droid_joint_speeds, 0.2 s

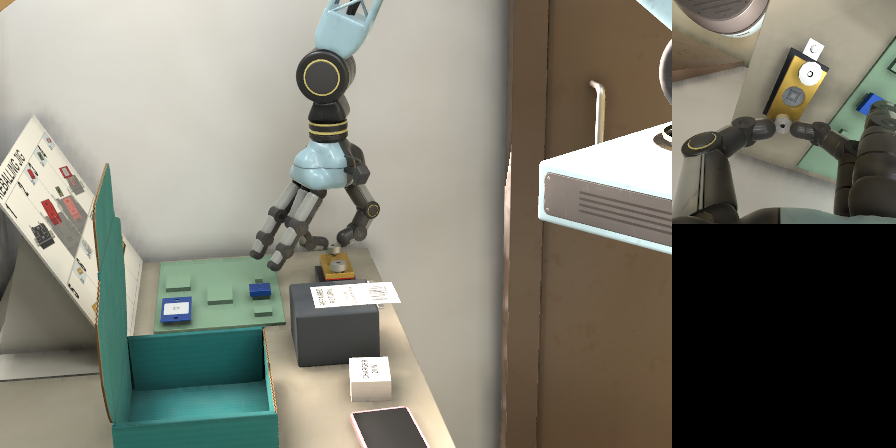R joints -19 38 9 119 -13 24 -39, 561 255 56, 0 0 -100, 22 98 0, 16, tips 0 -22 157, 30 115 165, 0 17 159, -30 115 165. Torso joints 586. Camera -704 1350 642, 72 -62 -31, -66 -75 -3

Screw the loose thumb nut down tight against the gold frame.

[-0.36, -0.02, -0.45, 0.00, 0.70, -0.03, 1.41, 0.99, 0.000, 0.007, 0.000, 0.000, -0.006, 0.002, 0.000, -0.011, 0.001, 0.000, -0.019, 0.015, 0.000]
